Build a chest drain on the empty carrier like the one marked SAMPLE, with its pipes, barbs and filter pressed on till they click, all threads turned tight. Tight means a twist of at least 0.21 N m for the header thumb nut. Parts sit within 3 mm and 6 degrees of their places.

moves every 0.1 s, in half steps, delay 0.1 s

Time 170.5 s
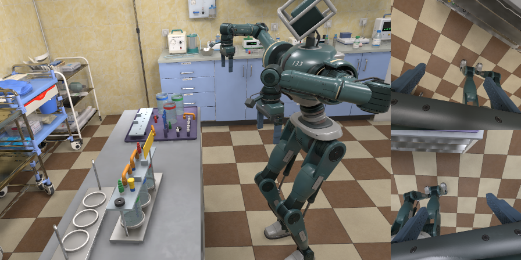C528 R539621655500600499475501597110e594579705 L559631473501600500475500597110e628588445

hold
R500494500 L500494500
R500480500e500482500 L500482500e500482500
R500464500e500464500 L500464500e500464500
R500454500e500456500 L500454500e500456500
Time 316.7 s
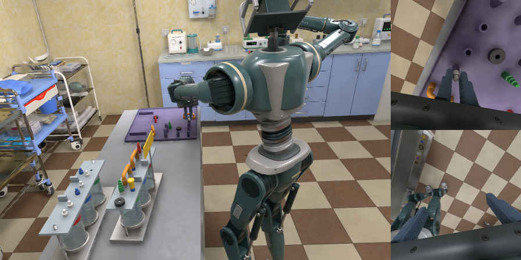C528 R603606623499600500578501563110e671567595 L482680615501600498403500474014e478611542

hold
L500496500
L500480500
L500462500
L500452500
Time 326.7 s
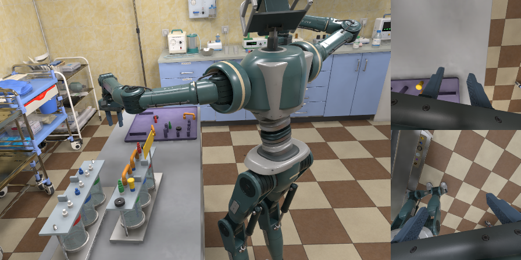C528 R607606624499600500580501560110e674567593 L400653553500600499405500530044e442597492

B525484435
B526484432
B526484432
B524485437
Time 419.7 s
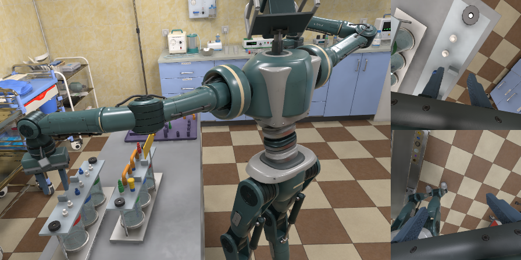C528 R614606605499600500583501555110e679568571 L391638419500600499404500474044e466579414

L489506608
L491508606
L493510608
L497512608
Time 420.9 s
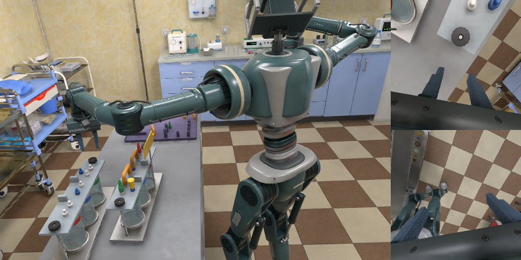C528 R614606605499600500583501555110e679568571 L392646490500600500404500473044e448592438

L529516604e478516560
L531516602500500500500
L537520600
L539518600
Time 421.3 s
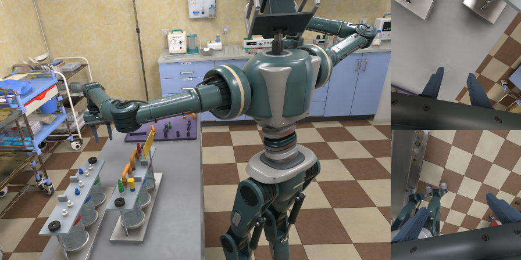C528 R614606605499600500583501555110e679568571 L400651516500600499404500473044e442597455

L541520598
L543520598
L547522596
L549524594
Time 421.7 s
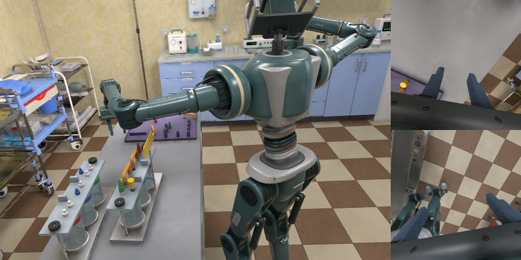C528 R614606605499600500583501555110e679568571 L409655537500600499404500473044e441602470

L551524592
L553526590500500500500
L557530588
L557534586
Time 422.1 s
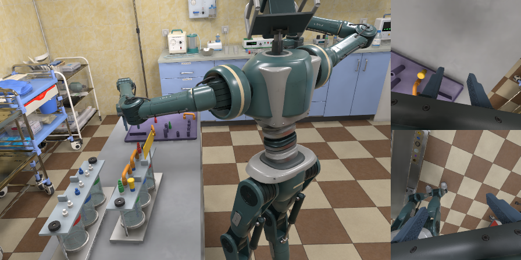C528 R614606605499600500583501555110e679568571 L419660555500600499404500473044e443605482

L557540582
L556546578
L548550562
L530548540
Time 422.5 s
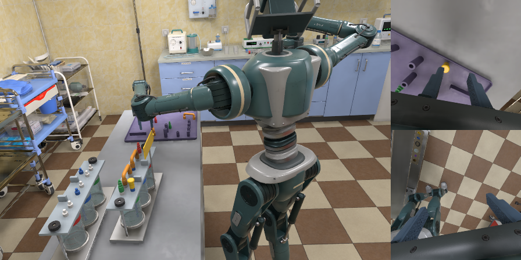C528 R614606605499600500583501555110e679568571 L432670572500600499404500473044e448610499

L514536518
L506518506
hold
hold
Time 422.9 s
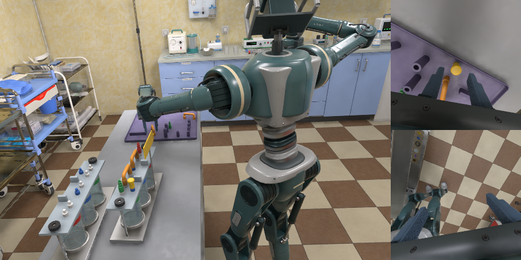C528 R614606605499600500583501555110e679568571 L435676576500600499404500473044e451613504

L498516500500500500490
L498532500
L500538500
L500532500
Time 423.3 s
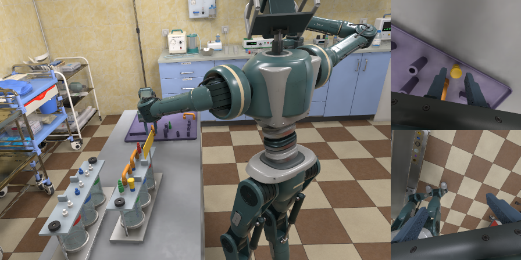C528 R614606605499600500583501555110e679568571 L435681576500600499404500473034e452614505

L502520500
L500506500
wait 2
L500498500500500500466
hold
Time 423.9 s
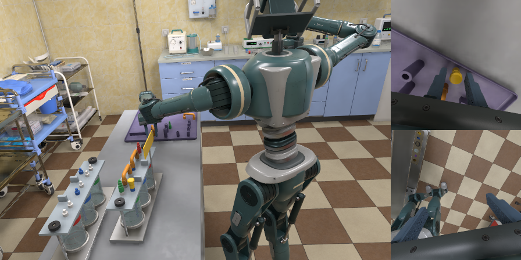C528 R614606605499600500583501555110e679568571 L435684576500600499404500473034e453616505

hold
hold
hold
hold
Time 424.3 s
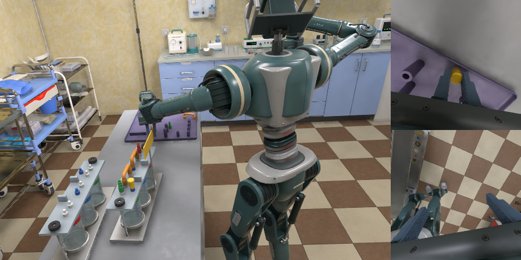C528 R614606605499600500583501555110e679568571 L435684576500600499404500473020e453616505

hold
L500490500
L498478496
L492456476
L484440450
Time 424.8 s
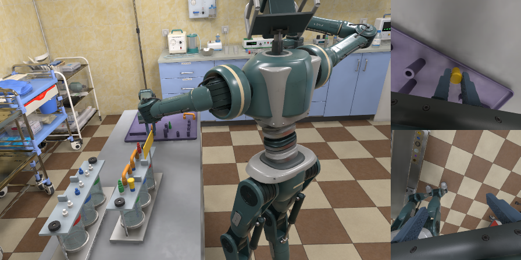C528 R614606605499600500583501555110e679568571 L434679574500600499404500473020e451614502

L474438426
L469446412
L467450406
L467456402
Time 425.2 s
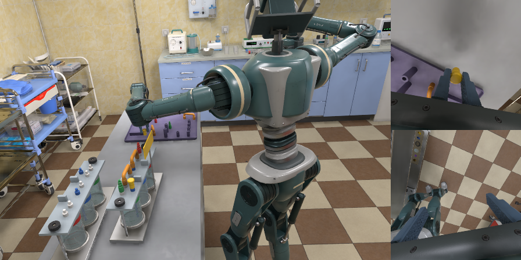C528 R614606605499600500583501555110e679568571 L428666556500600500404500473020e443608483

L465460402
L465460402
L465462402
L465464402500500498500
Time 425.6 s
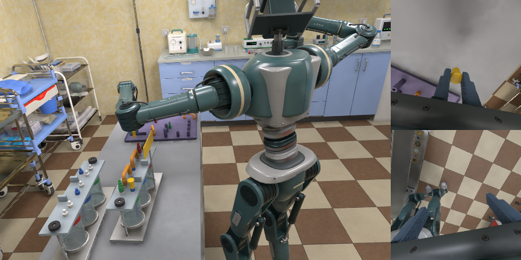C528 R614606605499600500583501555110e679568571 L421658537500600500404500473020e442604468

L465464402
L465464400
L465466400
L463466400
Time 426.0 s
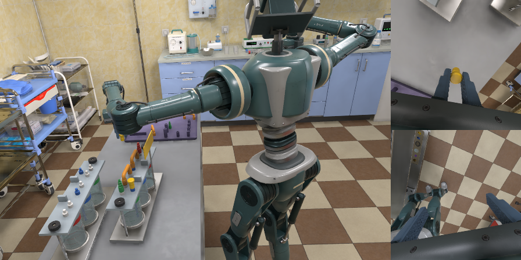C528 R614606605499600500583501555110e679568571 L412649512501600500404500474020e445595445

L463466400
L465468402
L463470400
L463470398
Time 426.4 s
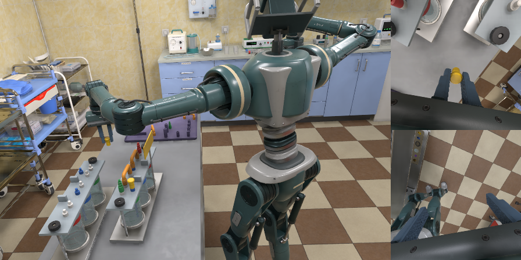C528 R614606605499600500583501555110e679568571 L406642493501600499404500474020e449590435

L463472398
L463476398
L463482396
L465492400
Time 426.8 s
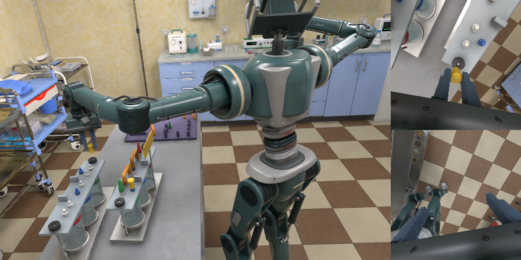C528 R614606605499600500583501555110e679568571 L397636468501600499404501474020e457583424

L472508422e514494484
L482520450e506502492
L490516478
hold
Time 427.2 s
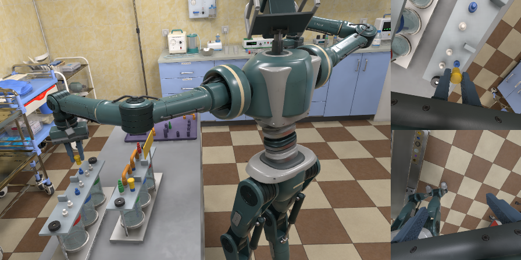C528 R614606605499600500583501555110e679568571 L392638456501600499404501474020e458583422

hold
hold
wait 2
L502504500
L502510502502500502500
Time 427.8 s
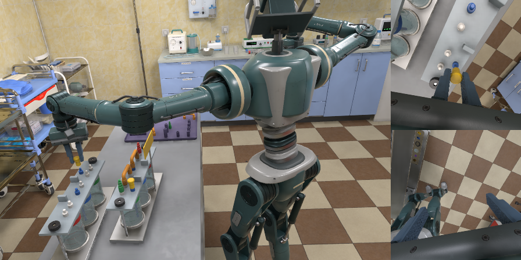C528 R614606605499600500583501555110e679568571 L392639456501600499404501474020e458583422

L500512502
L500510502
L500510502
L500512500
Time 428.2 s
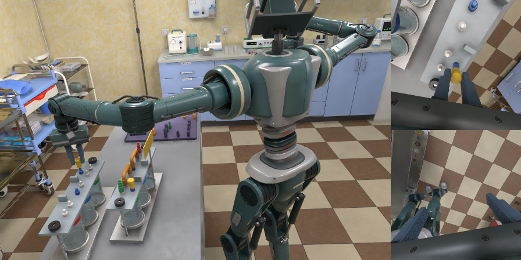C528 R614606605499600500583501555110e679568571 L392641456500600500404500474020e459582421

L500512500
L500512500
L500512500
L500510500
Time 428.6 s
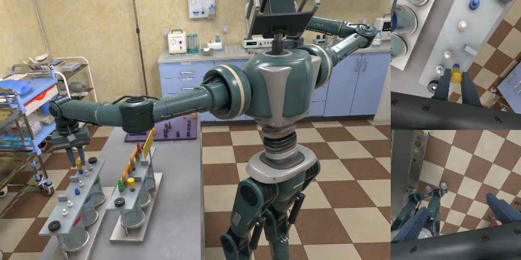C528 R614606605499600500583501555110e679568571 L392643456500600500404500474020e459583422

hold
hold
hold
L500510500
L500516500
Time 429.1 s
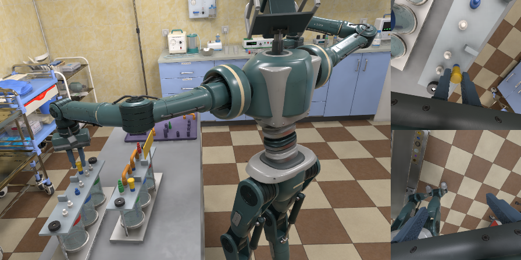C528 R614606605499600500583501555110e679568571 L392644456500600500404500474020e459583422

L500524500
L500530498
hold
hold
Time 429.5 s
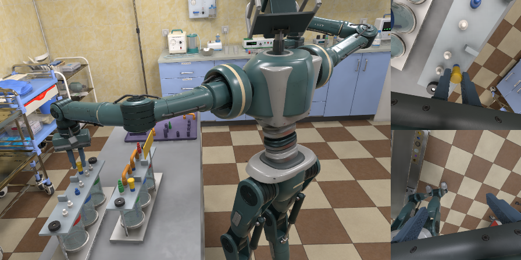C528 R614606606499600500583501555110e679568571 L392644456499600501404499473020e459582422

L500518500
L500510500
L500508498
hold
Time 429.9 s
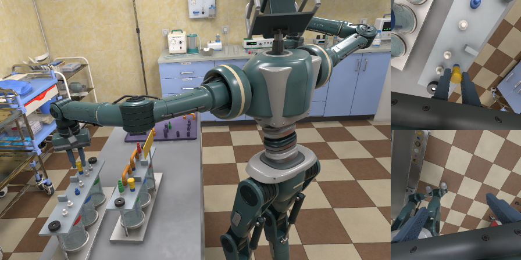C528 R614606605499600500583501555110e679568571 L392644456500600500404500474020e459582422

hold
L500516500
L500522500
L500530500
L500538498
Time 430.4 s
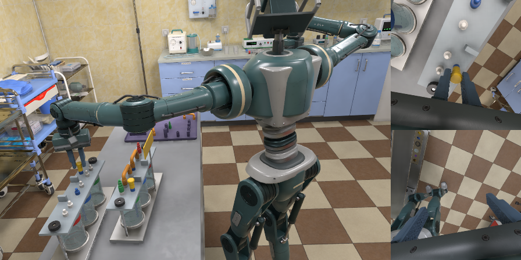C528 R614606605499600500583501555110e679568571 L392644456499600501404499473020e459582422

hold
L500536500
L500524500
L500514500
